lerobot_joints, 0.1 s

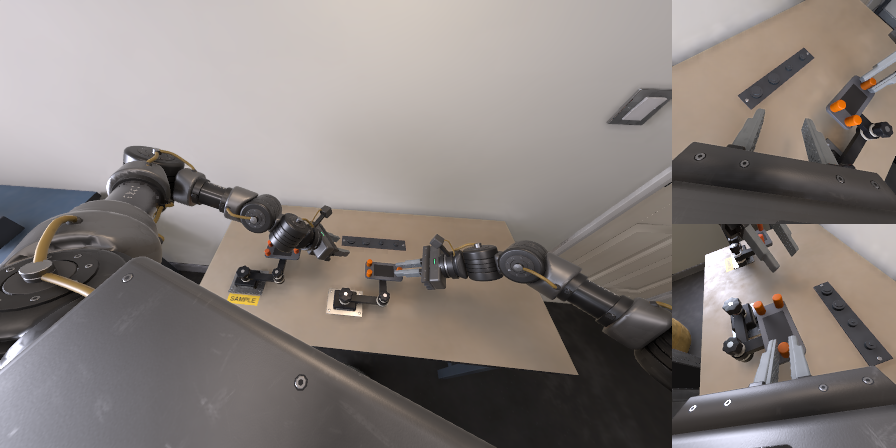R joints 62 29 -88 92 -39 12 -134, 475 -8 101, -12 78 -61, 99 16 1, 15. L joints 67 53 -106 126 -16 -41 -89, 471 183 109, 53 -43 -73, -59 -81 5, 53. Torso joints 812. Head 25 52. Camera 119 32 701, 56 26 -78, 43 -90 0
{"right_j1.pos": 62.3, "right_j2.pos": 29.4, "right_j3.pos": -87.9, "right_j4.pos": 92.3, "right_j5.pos": -39.5, "right_j6.pos": 11.6, "right_j7.pos": -134.0, "right_grip.pos": 14, "left_j1.pos": 66.8, "left_j2.pos": 53.4, "left_j3.pos": -105.6, "left_j4.pos": 125.6, "left_j5.pos": -16.4, "left_j6.pos": -41.2, "left_j7.pos": -88.8, "left_grip.pos": 48, "t1.pos": 811.7, "pan.pos": 25.2, "tilt.pos": 51.5}

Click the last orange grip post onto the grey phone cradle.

{"right_j1.pos": 62.3, "right_j2.pos": 29.4, "right_j3.pos": -87.9, "right_j4.pos": 92.3, "right_j5.pos": -39.5, "right_j6.pos": 11.7, "right_j7.pos": -134.0, "right_grip.pos": 7, "left_j1.pos": 74.7, "left_j2.pos": 45.4, "left_j3.pos": -108.9, "left_j4.pos": 129.0, "left_j5.pos": -36.7, "left_j6.pos": -46.9, "left_j7.pos": -59.7, "left_grip.pos": 48, "t1.pos": 811.6, "pan.pos": 25.2, "tilt.pos": 51.5}
